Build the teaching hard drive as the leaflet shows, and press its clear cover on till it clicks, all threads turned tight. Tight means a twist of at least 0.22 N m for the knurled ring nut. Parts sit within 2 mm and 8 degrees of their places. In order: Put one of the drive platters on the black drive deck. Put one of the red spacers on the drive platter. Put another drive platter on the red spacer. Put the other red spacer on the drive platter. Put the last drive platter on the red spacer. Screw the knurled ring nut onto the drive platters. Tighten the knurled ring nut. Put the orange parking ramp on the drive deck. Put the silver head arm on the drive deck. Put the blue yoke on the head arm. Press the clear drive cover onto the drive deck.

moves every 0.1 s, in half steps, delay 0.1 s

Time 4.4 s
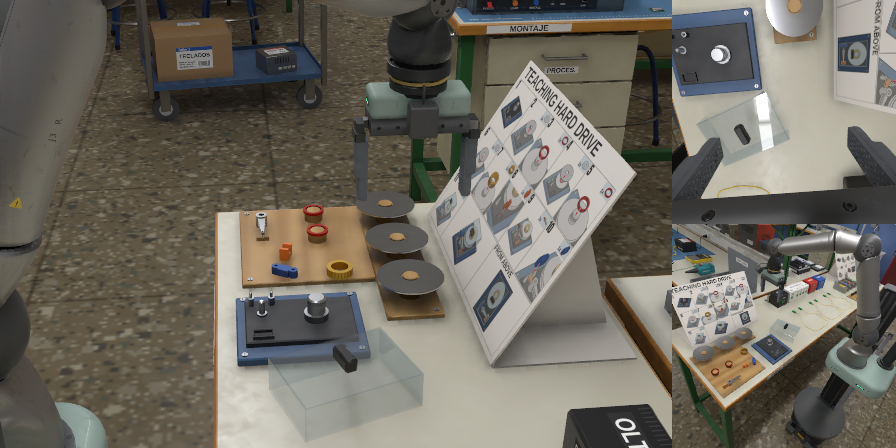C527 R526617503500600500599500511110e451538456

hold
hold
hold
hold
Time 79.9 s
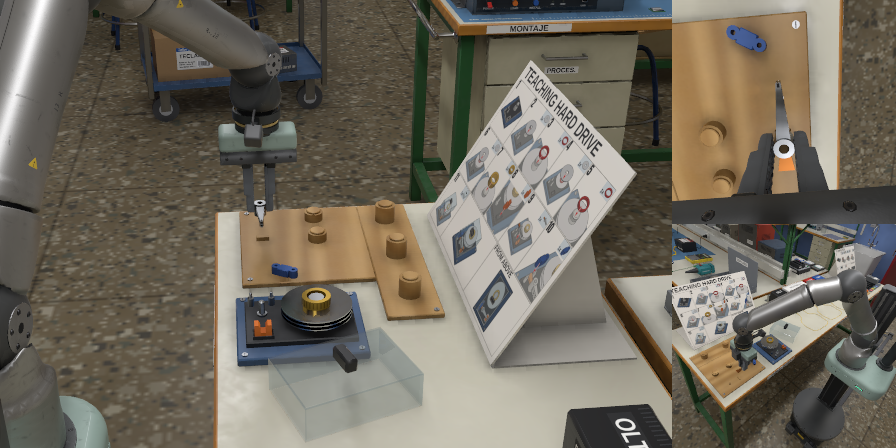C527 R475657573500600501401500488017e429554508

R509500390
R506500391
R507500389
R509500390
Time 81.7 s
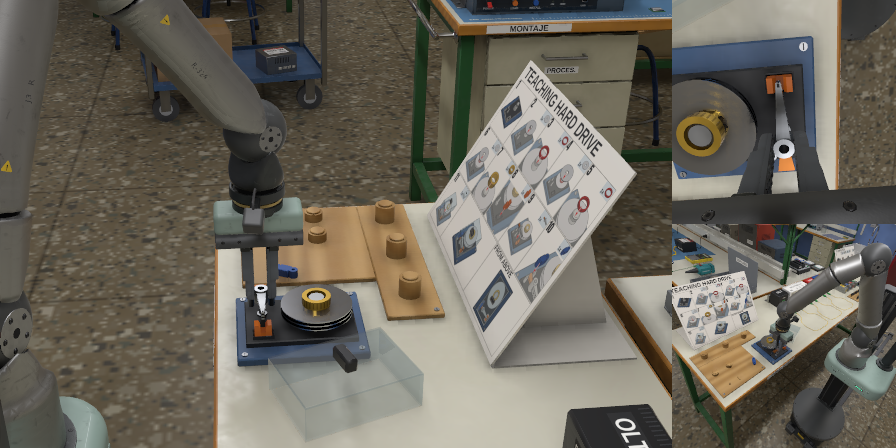C527 R479662520500600500401500489017e431538481

R499512497
R499514497
R499512497
R498512499
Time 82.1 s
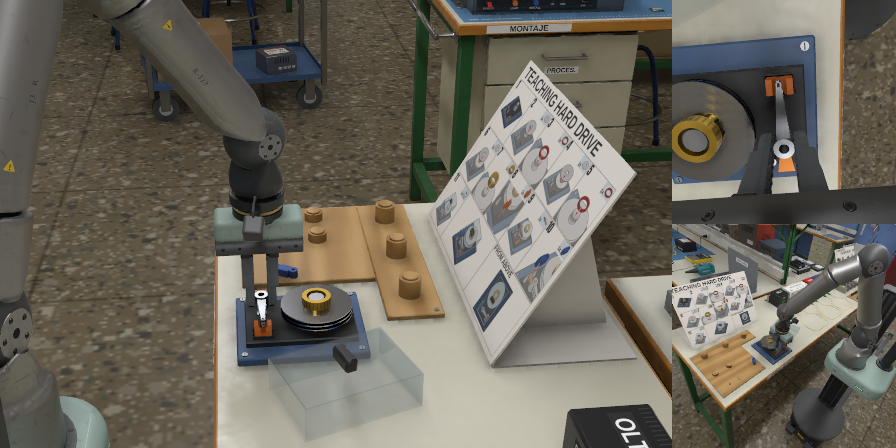C527 R479665520500600500401500489017e431538482

R498512499
R499510497
R499506497
hold
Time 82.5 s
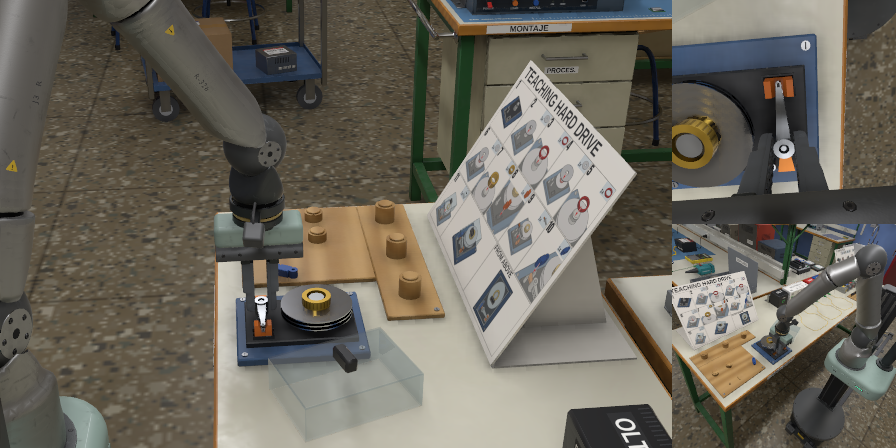C527 R479667520500600500401500489017e432539484

hold
R500500500500500500500
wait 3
R500500500500500500510
R500500500500500500507
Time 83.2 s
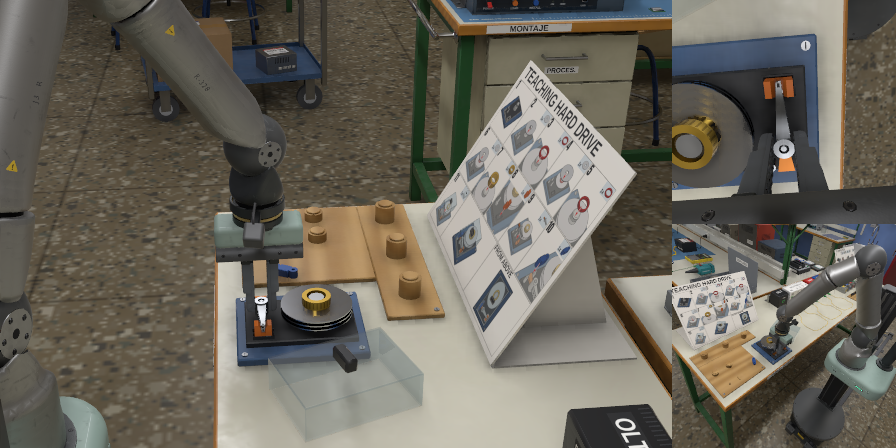C527 R479667520500600500401500489017e432539484

hold
hold
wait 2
R500482500
R500466500500496500533
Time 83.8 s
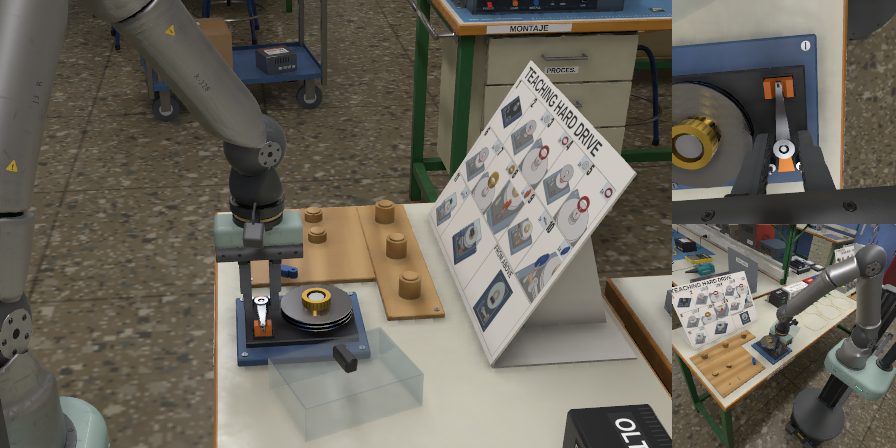C527 R479667520500600500401500489024e432539484

R502466510500476500500
R505476521500452500500
R507484530500430500500
R507490539500412500500
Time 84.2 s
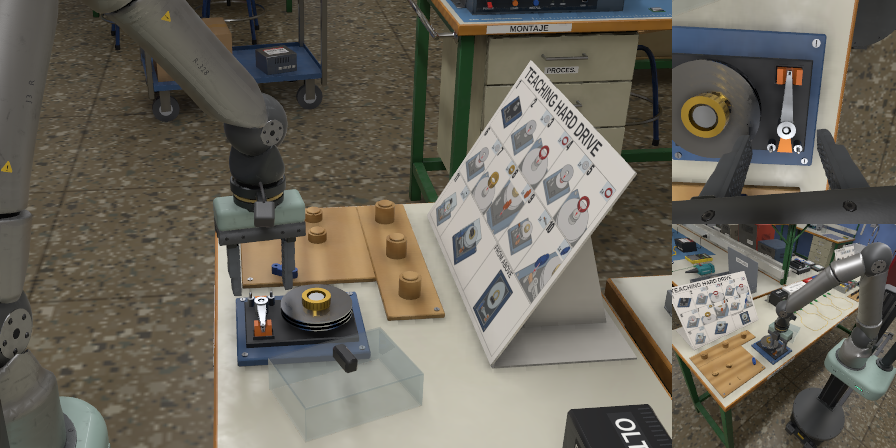C527 R479661522500600500405500470057e431538480

R508498542498404499500
R510500543500400500500
R509500545500400500500
R510500543500400500500
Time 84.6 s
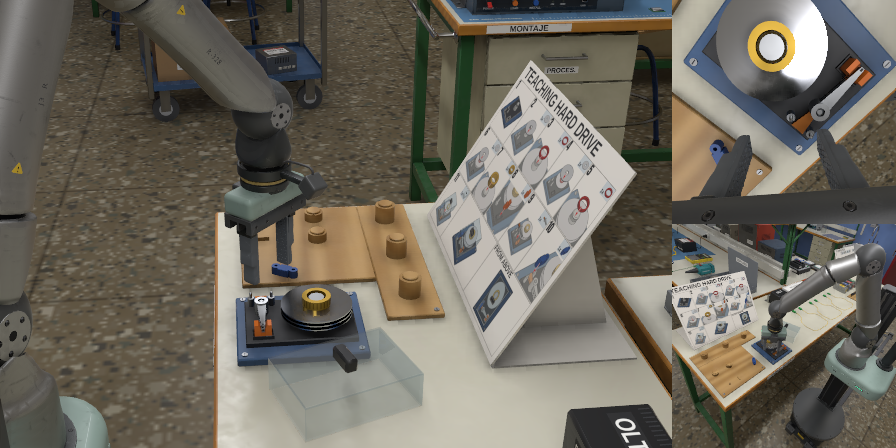C527 R481659531500600500449500414057e435539483

R509500545500400500500
R508500542500400500500
R507500544500398500500
R510502543500400500500e536516509
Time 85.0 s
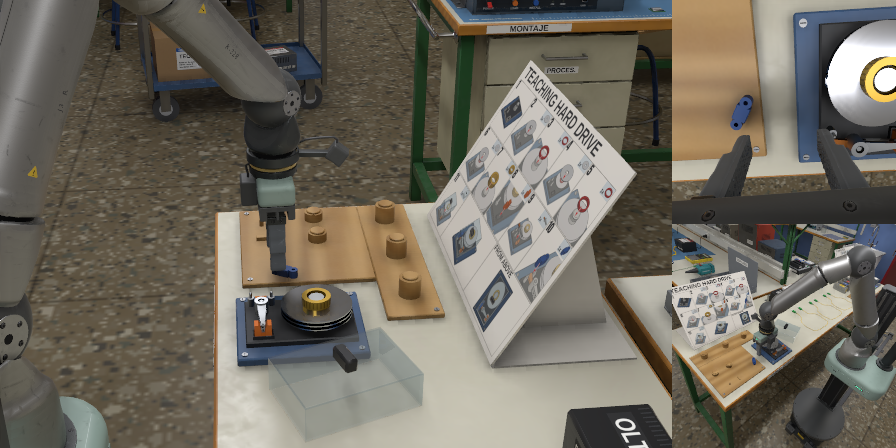C527 R483659541500600500523500403057e440542486

R509504540500406500500e537518507
R509506536500416500500
R505512530500436500500
R503516520500458500500
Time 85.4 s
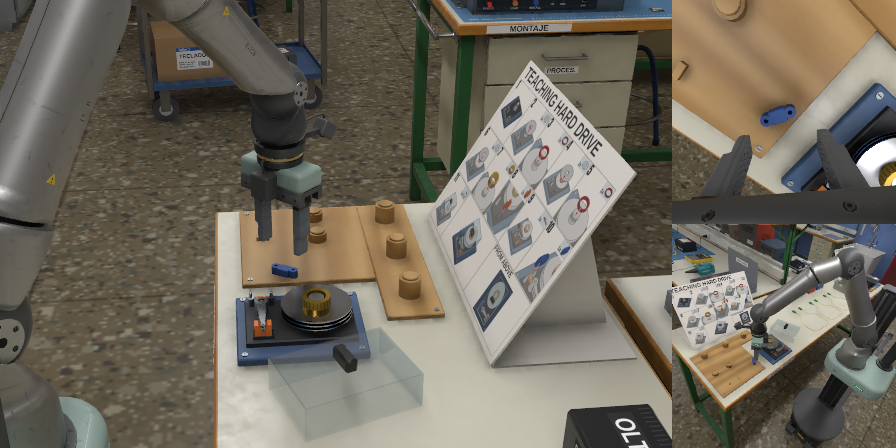C527 R485660549500600500578500437057e448546488

R501512507500480500500
hold
hold
R500500500500500500500
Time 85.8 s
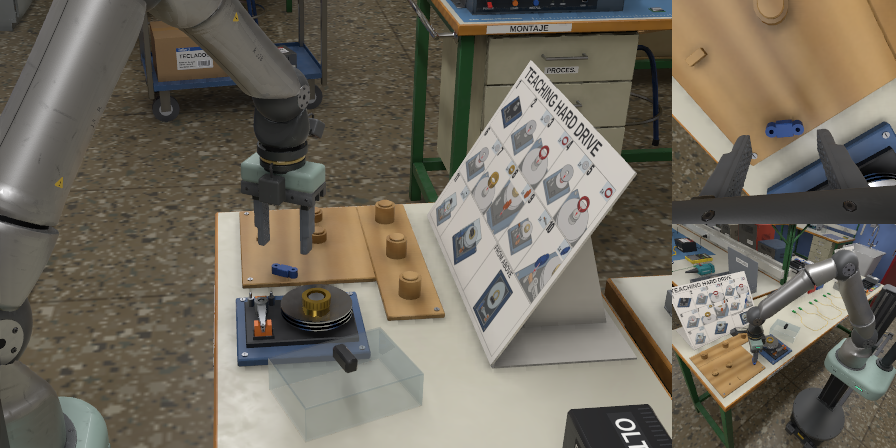C527 R485662552500600500592500460057e450548490

R500504500
R500526500
R501550498
R500548500
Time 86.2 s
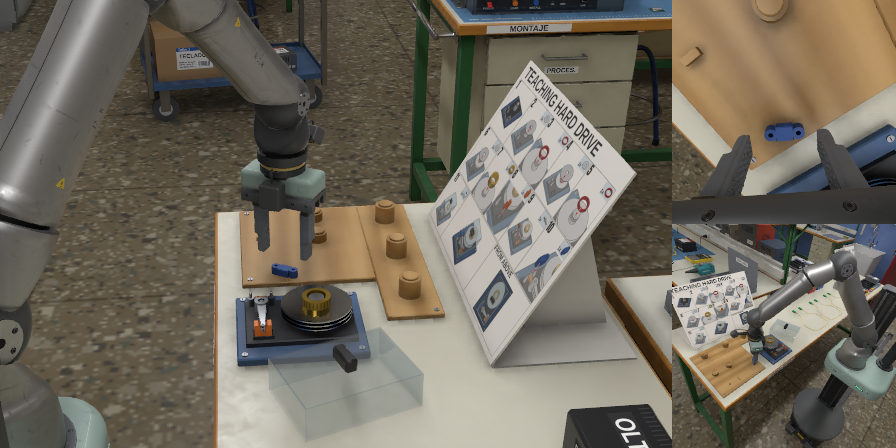C527 R485666552500600500592500460057e451549491

R500532500
R500516500
hold
hold
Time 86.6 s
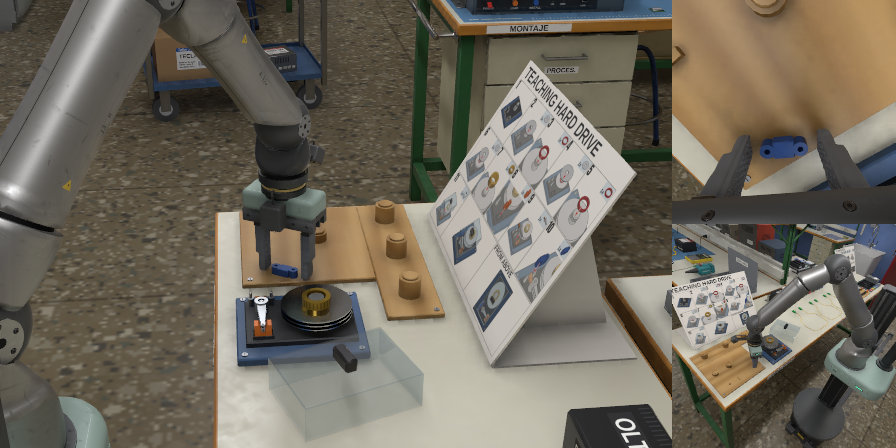C527 R485673552500600500592500460057e453552494

hold
R500500500500498500476
hold
hold
hold
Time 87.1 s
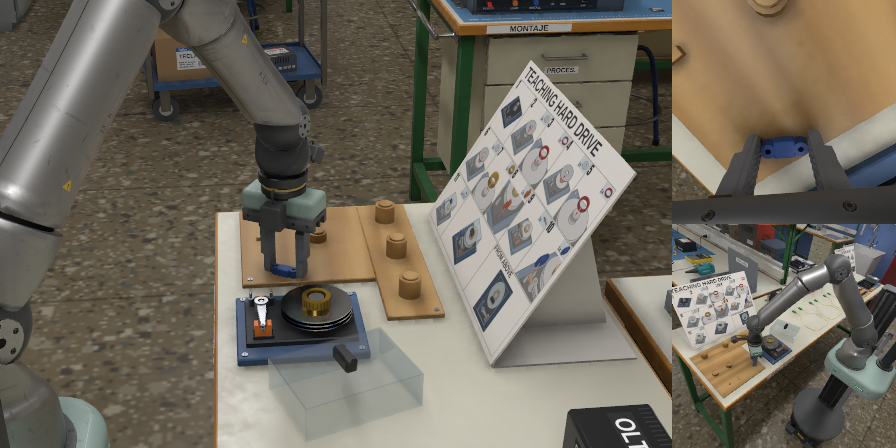C527 R485673552500600500592500461040e453552494

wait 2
R500490500
R500478500
R500464500
R499456497
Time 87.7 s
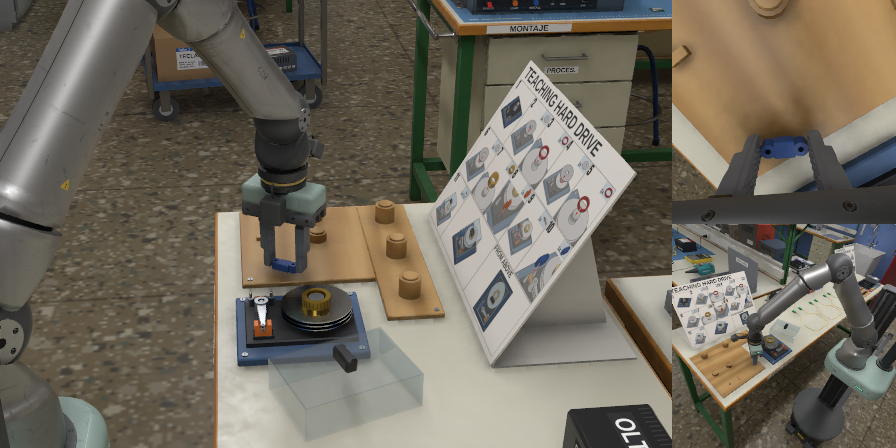C527 R485670552500600500592500461040e452551493

R495456479500488500500
R490460459500476500500
R482472439500466500500
R478486428500458500500
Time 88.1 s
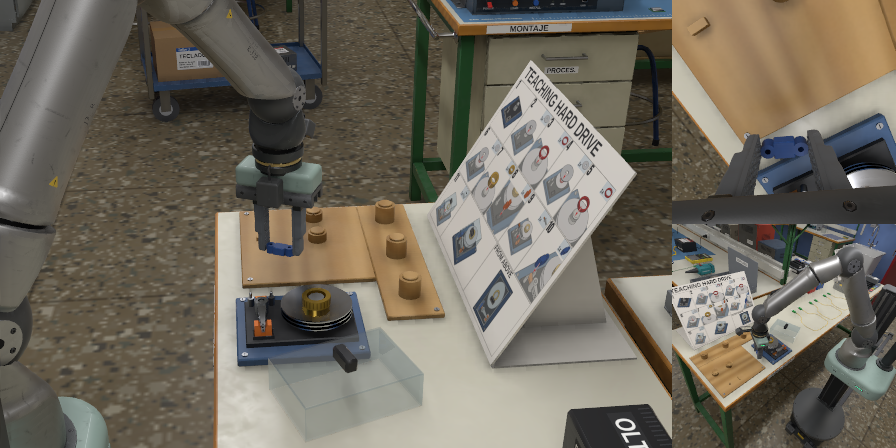C527 R484660546500600500596500473040e449546486

R478498424499456502500
R480506429499458502500
R484516447500468500500
R489522465500480500500
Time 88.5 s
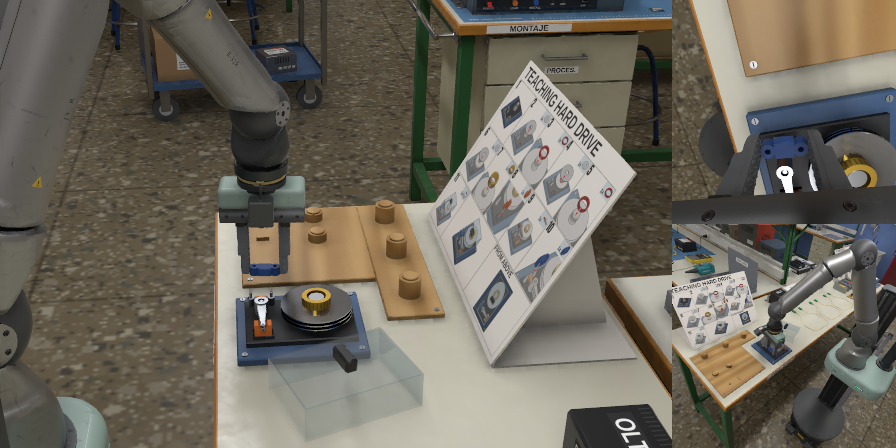C527 R479660530500600500600500505040e445539475

R496516482
R500506496500498500500
hold
hold
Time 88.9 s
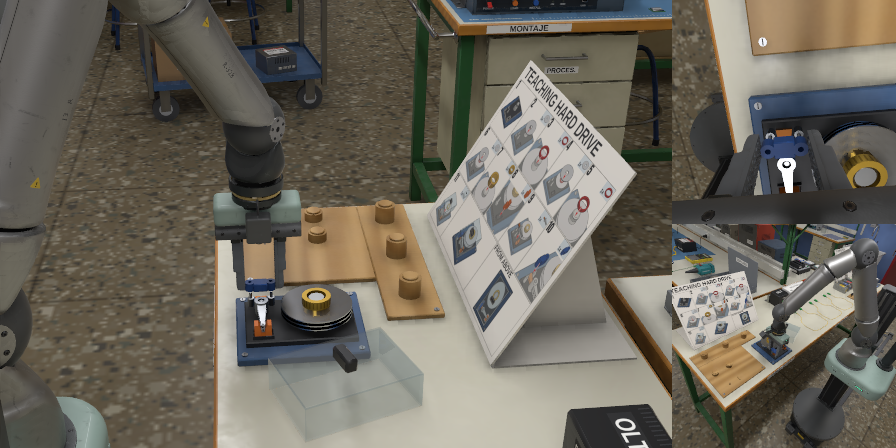C527 R478663527500600500599500511040e445539473

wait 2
R501502503
R501508503
R499510502
R500510500
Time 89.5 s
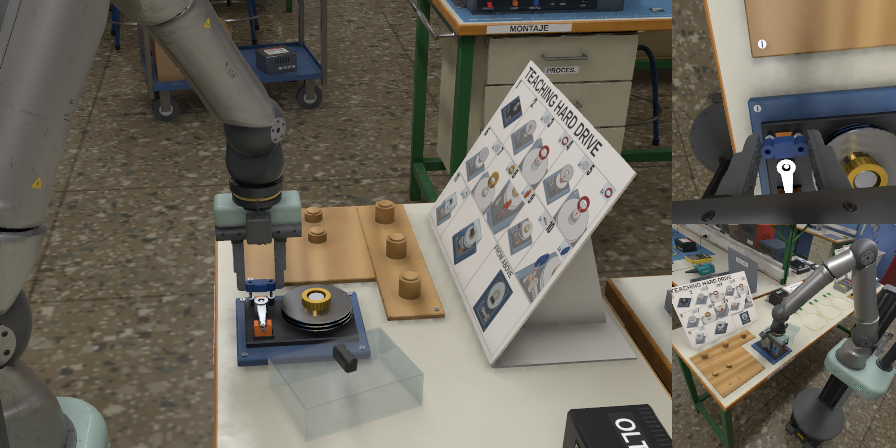C527 R478664527500600500599500511040e445539474

R500512500
R500512500
R500508500
hold
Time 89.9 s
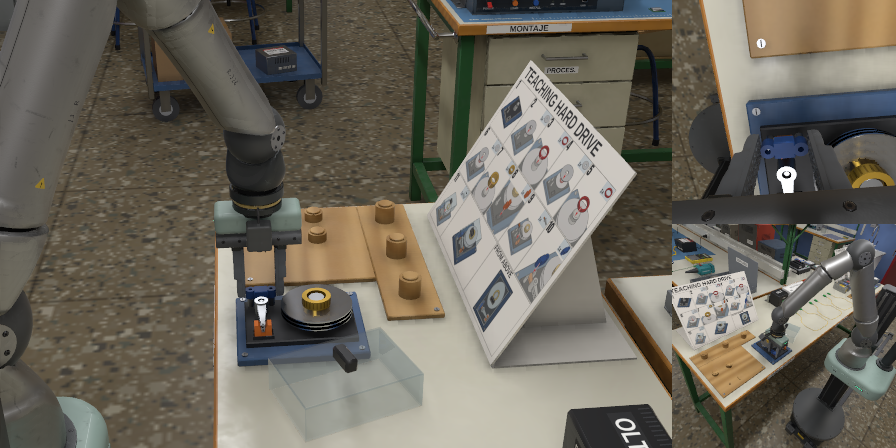C527 R478666527500600500599500511040e447540475

hold
R500502500500500500510
R500502500500500500506
hold
hold
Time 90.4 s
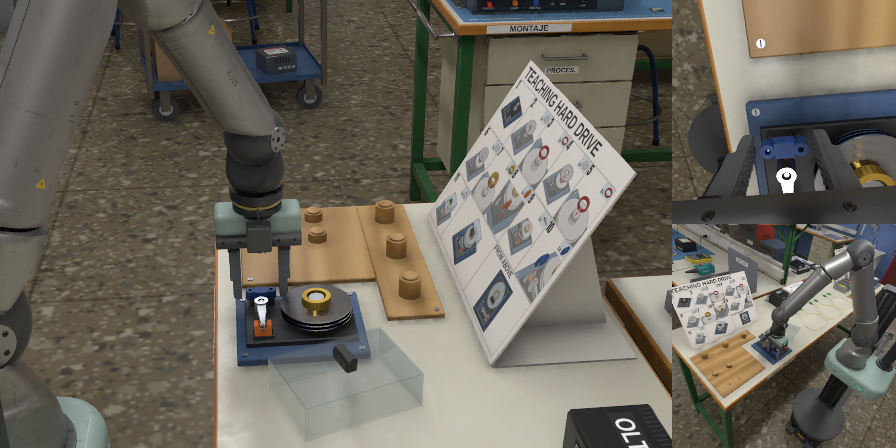C527 R478667527500600500599500511046e447540476

hold
hold
R500484500
R502468496500498500490
R513456480500496500500
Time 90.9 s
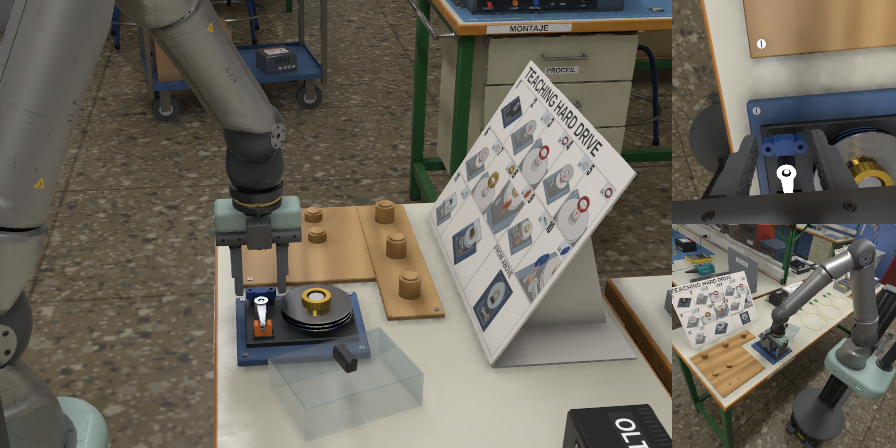C527 R478664527500600500599500511046e446540475

R525452459500492500500
R538464439500486500500
R547480425500482500500
R552492419499482502500
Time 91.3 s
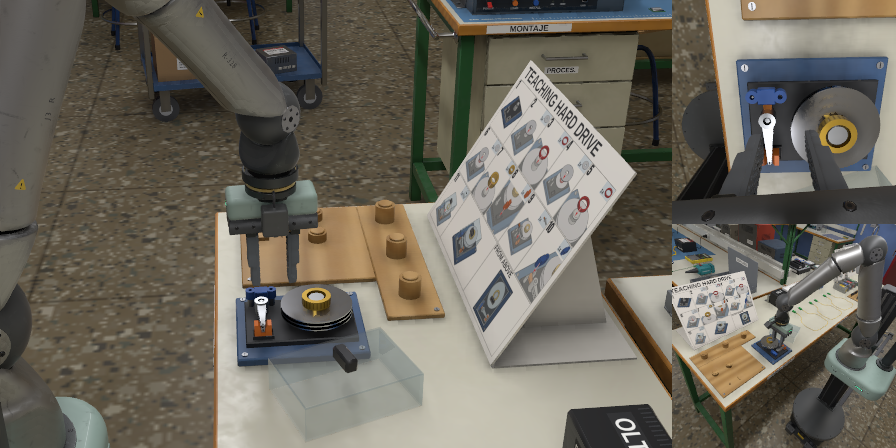C527 R485656516500600501598500519036e442536467

R552498416497482501500
R552502414498482499500
R552500416500482500500
R550500420500482500500
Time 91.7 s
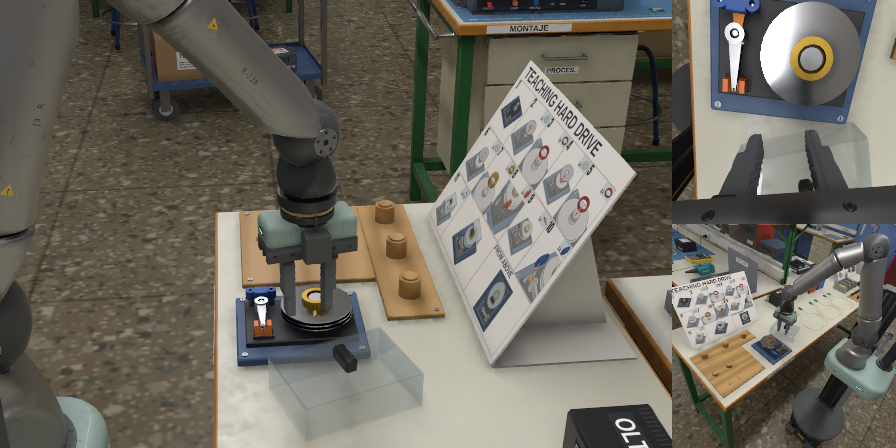C527 R497655498500600500594500533036e443535460

R545500429498484499500
R533500447498488499500e514502478
R522500466500492500500
R511500483
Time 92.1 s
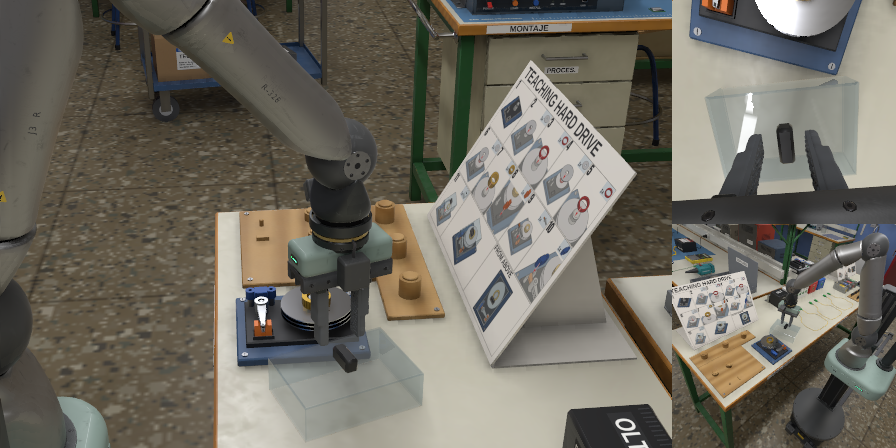C527 R505655485500600500591500543036e446535454

hold
R500500500
hold
R500502500
R499510497
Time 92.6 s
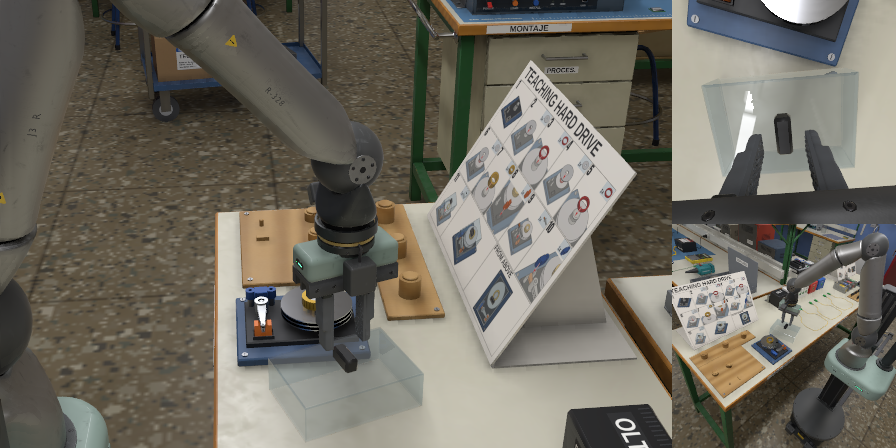C527 R506655482500600500590500544036e446535453

R500518496
R501532498
R500538500
R500526500
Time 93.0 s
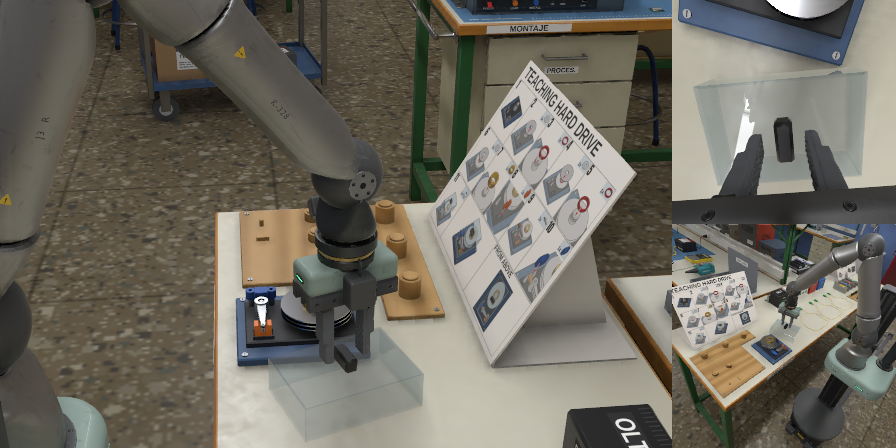C527 R506660482500600500590500544036e449537454

hold
hold
hold
R500500500500498500464
hold
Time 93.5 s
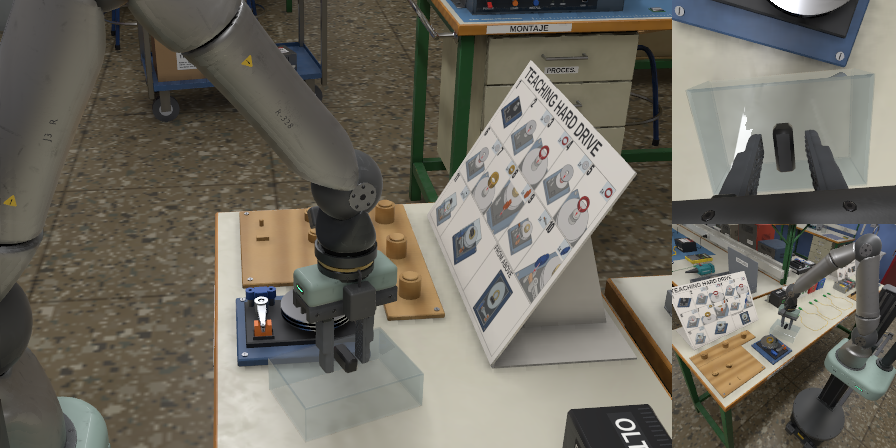C527 R506663482500600500590500544036e452538455

hold
hold
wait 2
R500484500
R500466500
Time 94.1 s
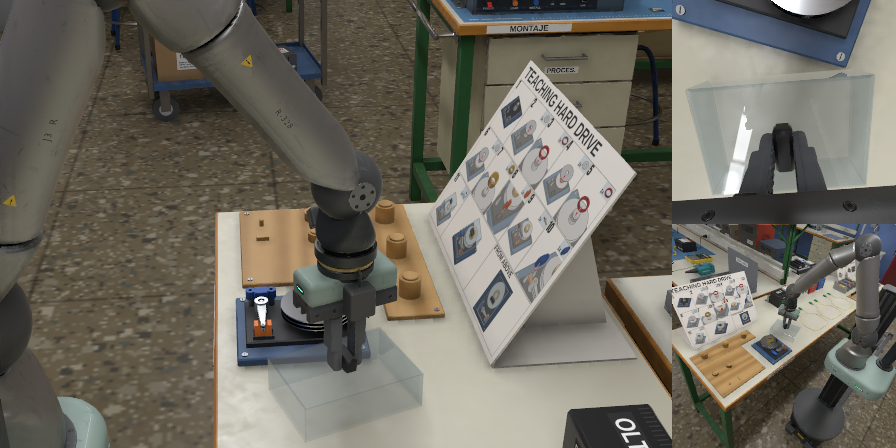C527 R506663482500600500590500545015e452538455

R500448500
R498440504
R492450521500502500500
R484466541500506500500
